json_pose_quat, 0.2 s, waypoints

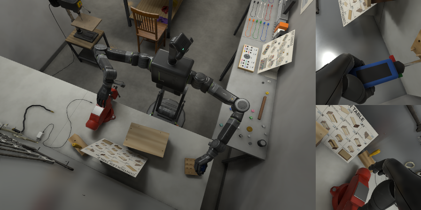R 401 -328 333, 0 -17 -98, 100 0 0, 96, tips 15 -12 123, 21 105 124, 4 106 125, -13 107 121, -28 104 102. L 575 463 205, 79 33 -52, -40 92 -3, 8, tips 13 -32 123, 20 -63 124, 5 -48 123, -12 -56 122, -28 -56 109. Base. Camera 710 220 1380, -37 -17 -91, -41 91 -1
{"right": {"position": [0.401, -0.328, 0.333], "rotation": [0.062, 0.704, 0.705, -0.061], "gripper": 0.096, "thumb": [0.015, -0.012, 0.123], "index": [0.021, 0.105, 0.124], "middle": [0.004, 0.106, 0.125], "ring": [-0.013, 0.107, 0.121], "little": [-0.028, 0.104, 0.102]}, "left": {"position": [0.575, 0.463, 0.205], "rotation": [0.484, -0.187, 0.850, 0.088], "gripper": 0.008, "thumb": [0.013, -0.032, 0.123], "index": [0.020, -0.063, 0.124], "middle": [0.005, -0.048, 0.123], "ring": [-0.012, -0.056, 0.122], "little": [-0.028, -0.056, 0.109]}, "base": [0.000, 0.000, 0.000]}

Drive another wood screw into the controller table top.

{"right": {"position": [0.402, -0.327, 0.333], "rotation": [0.058, 0.708, 0.702, -0.060], "thumb": [0.016, -0.012, 0.123], "ring": [-0.013, 0.107, 0.122], "little": [-0.028, 0.106, 0.101]}, "left": {"position": [0.575, 0.463, 0.203], "rotation": [0.483, -0.186, 0.851, 0.088], "gripper": 0.000, "thumb": [0.013, -0.045, 0.119], "index": [0.020, -0.054, 0.122], "middle": [0.005, -0.047, 0.123], "ring": [-0.012, -0.054, 0.121]}, "base": [0.000, 0.000, 0.001]}
